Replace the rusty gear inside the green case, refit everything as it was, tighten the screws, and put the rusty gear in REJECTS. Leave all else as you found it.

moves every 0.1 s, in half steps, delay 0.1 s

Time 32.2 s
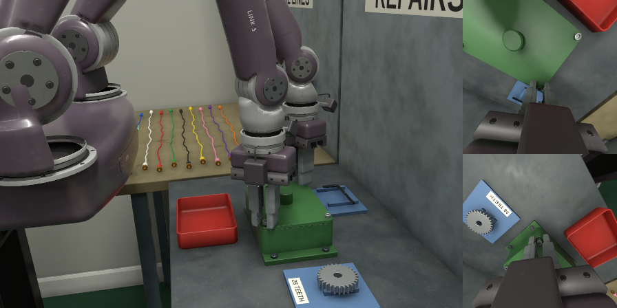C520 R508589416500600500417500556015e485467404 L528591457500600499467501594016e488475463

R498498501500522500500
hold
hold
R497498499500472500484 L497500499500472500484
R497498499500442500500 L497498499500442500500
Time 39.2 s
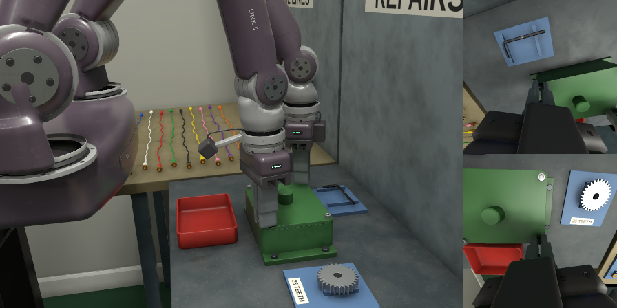C520 R508589416500600500554500416008e486466404 L528591458501600501495501400008e488475462

R496500501500380500500 L494500500500382500500
R496500501500380500500 L494500500501382502500
R496500501501378502500 L494500500498380501500
R496500501501378502500 L494500500498380501500
R496500501503380501500 L496500499498382501500
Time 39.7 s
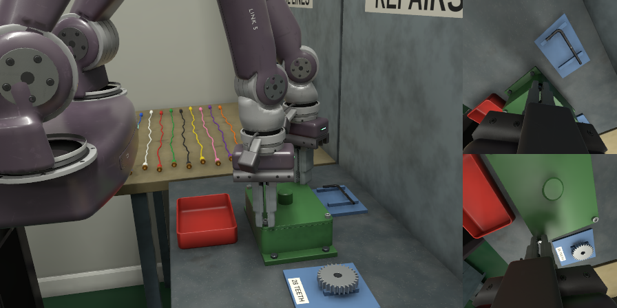C520 R508589416500600500599500512008e486466404 L528591458500600501587500451008e488475462

R496500501503380501500 L496500499498382501500
R496500501500378500500 L496500499498380501500
R496500501500380500500 L496500499500382500500
R498500501501380502500 L496500499501382502500
R496500501501386502500 L497500499498388501500
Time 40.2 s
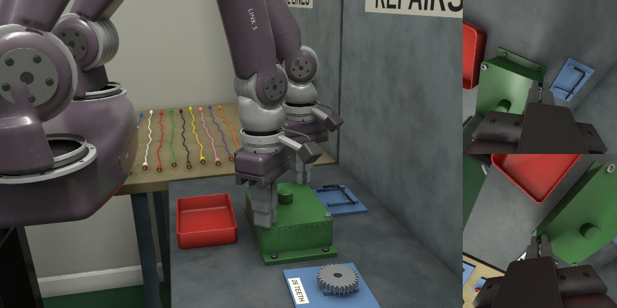C520 R508589416500600500533500594008e486466404 L528591458499600500582500557008e488476462

R496500499502400499500 L497500499498400501500
R496500499502438499500 L497500499500438500500
R498500501500478500500
L498500501500498500500
hold
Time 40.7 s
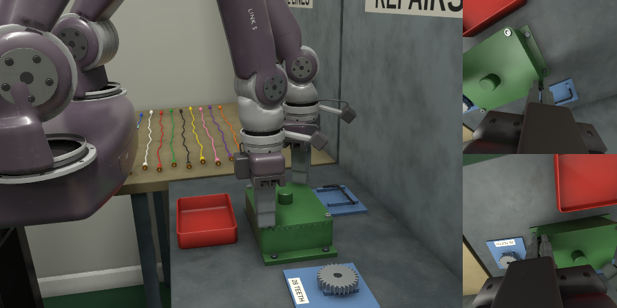C520 R508589416500600500486500599008e486466404 L528591458499600500547500588008e488476463

R496500501501500502512 L498500501500500500512
hold
hold
hold
R499496498499508498500 L497496499500508500500
